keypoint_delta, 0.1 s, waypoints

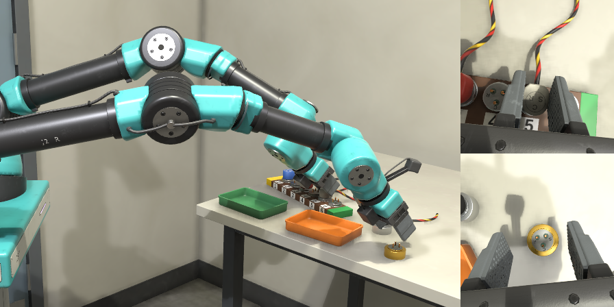R 360 538 1384, 55 78 31, 49 0 -87, 62. L 260 554 1688, 63 68 37, 50 0 -86, 27. Camera 609, 1 27 96, 100 -2 0

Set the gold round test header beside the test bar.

R501505501501500498500500498 L515500488475500545497500495
